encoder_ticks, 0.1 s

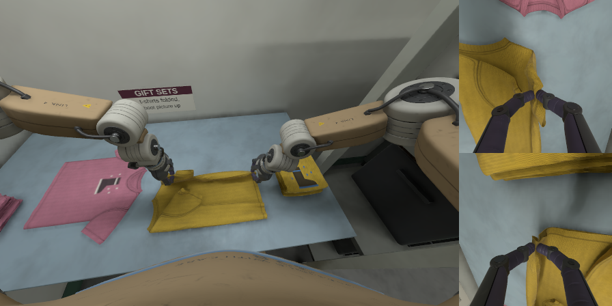R joints 89 15 -119 102 -47 -27 -17, 420 -98 67, 35 18 -92, -92 -11 -38, 0, tips 0 -8 147, 0 8 146. L joints 95 28 -112 116 -71 -19 3, 381 218 113, 24 3 -97, 96 12 24, 0, tips 0 8 146, 0 -8 146. Torso joints 557. Base. Head 0 52. Camera 94 1 619, 61 0 -79, 0 -100 0
3064,2217,691,3207,1508,1743,1853,0,0,-8,147,0,8,146,3132,2371,774,3370,1239,1832,2086,0,0,8,146,0,-8,146,557,0,0,2048,2049,2640

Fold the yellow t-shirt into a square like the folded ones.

3050,2224,676,3249,1526,1662,1862,0,0,20,130,0,-27,123,3142,2347,730,3448,1241,1774,2184,1,0,-18,131,0,27,123,557,0,0,2048,2049,2640
